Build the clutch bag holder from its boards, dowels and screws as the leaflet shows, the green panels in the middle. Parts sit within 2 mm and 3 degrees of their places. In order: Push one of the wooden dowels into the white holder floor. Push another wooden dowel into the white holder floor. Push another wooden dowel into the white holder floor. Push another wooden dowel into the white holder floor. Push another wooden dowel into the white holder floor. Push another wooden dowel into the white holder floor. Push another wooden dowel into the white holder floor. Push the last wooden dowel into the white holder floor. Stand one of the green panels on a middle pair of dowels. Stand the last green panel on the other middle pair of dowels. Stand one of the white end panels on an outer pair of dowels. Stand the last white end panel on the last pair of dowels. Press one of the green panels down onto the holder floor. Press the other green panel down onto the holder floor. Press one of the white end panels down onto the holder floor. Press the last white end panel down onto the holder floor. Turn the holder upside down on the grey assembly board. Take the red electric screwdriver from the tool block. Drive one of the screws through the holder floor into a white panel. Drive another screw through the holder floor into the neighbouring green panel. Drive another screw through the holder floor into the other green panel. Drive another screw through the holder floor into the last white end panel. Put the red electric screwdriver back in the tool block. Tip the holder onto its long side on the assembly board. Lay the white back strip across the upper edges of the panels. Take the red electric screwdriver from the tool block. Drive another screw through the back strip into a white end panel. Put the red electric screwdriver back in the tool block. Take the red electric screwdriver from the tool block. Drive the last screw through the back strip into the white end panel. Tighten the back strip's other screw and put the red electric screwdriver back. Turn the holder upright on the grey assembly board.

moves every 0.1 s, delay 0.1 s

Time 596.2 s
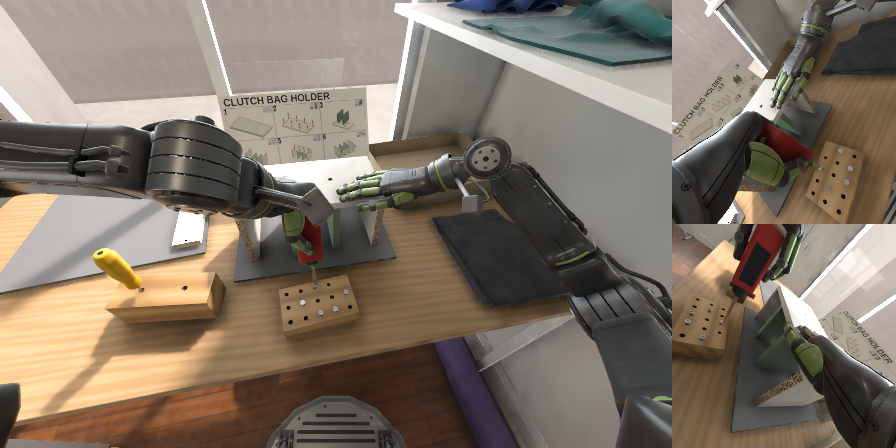C547 R528598346477597508406476523030t555604574i526643597m504654601r482644598l460623585e606590288 L490580317504600501459502409029t537474622i517427625m503434624r488436621l473432609e401533297 E500547

Rr501501497 L498501501e501496499
Rm503470523r500500497 L499495501r500501500e501492498
Ri501490510r500499500 L499489502
Rr500500501 L500480502
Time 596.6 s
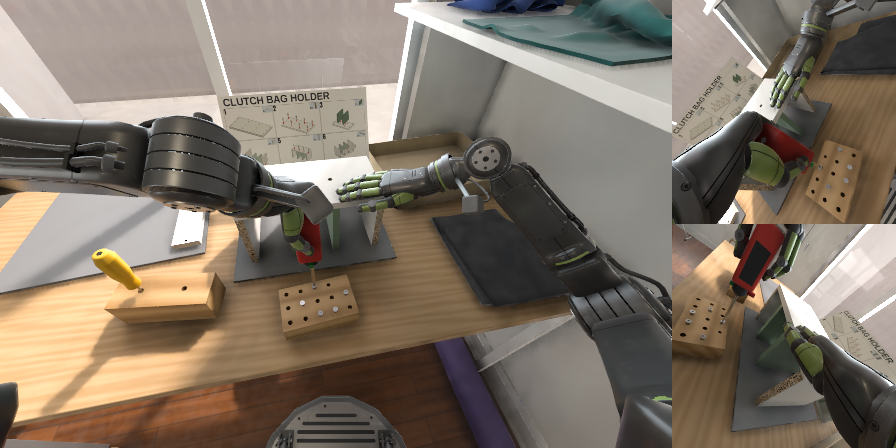C547 R529598346477597508406476523031t555604574i527644596m504655600r483645595l460623585e606590288 L490579316503600499459501409029t537474622i517427625m503434624r488436621l473432609e401532296 E500547

Ri500490510r500502500 L500474501
Rr500500501 L500474501r500499500
Rr500499502 L500476502
Ri499489510m501470524 L500484501
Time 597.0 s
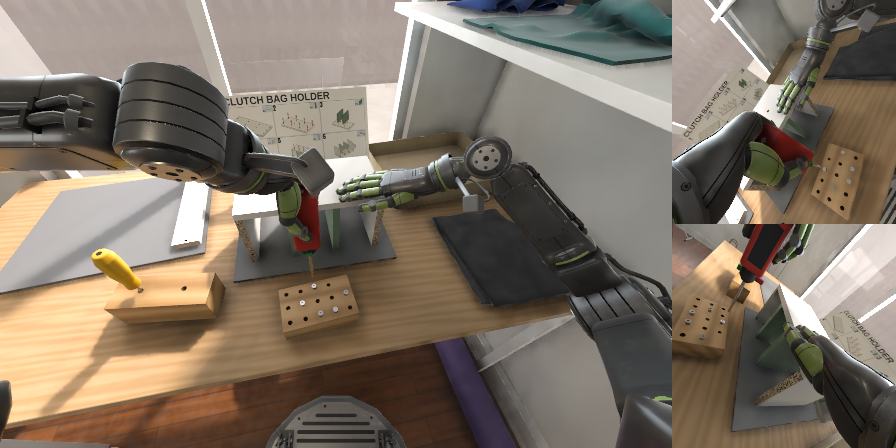C548 R529598346477597508406476523031t555604574i527644596m505655600r482646595l460623585e606590288 L490568316503600500459501409029t536474622i517427625m503434624r488436621l473432609e401526294 E500547

L500493501
Rr500499502 Lr500501500
Ri499489511
Ri499488511r500498502
